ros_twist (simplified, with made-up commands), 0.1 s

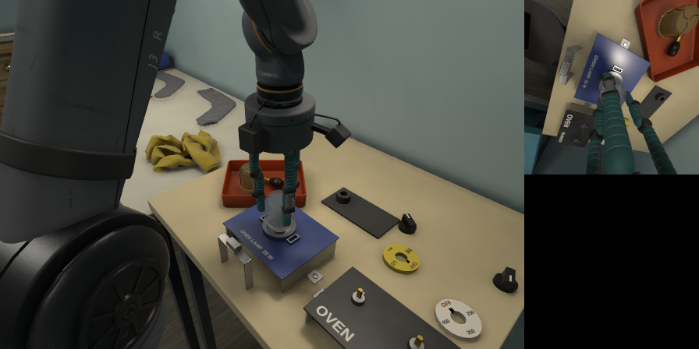R 525 135 104, 1 0 -100, 35 94 1, 50. Camera 235 -182 474, 51 64 -58, 77 -63 -2

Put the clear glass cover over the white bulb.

twist: {linear: {x: 0.003, y: 0.001, z: -0.018}, angular: {x: 0.00, y: 0.00, z: 0.00}}
gripper: {position: 0.047}
